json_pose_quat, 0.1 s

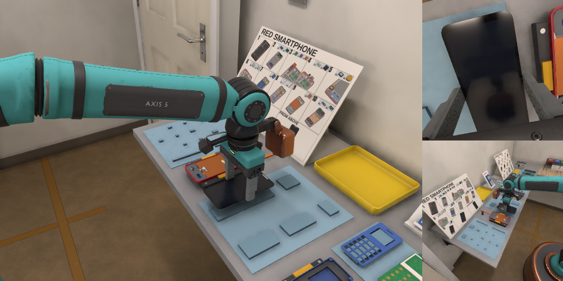R 640 -171 47, 0 0 -100, 18 98 0, 75. Camera 195 -590 594, 53 63 -57, 76 -65 0
{"arm": {"position": [0.640, -0.171, 0.047], "rotation": [0.001, 0.088, 0.996, -0.001], "gripper": 0.075}}

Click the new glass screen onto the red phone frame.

{"arm": {"position": [0.657, -0.114, 0.053], "rotation": [0.000, 0.089, 0.996, -0.001], "gripper": 0.072}}
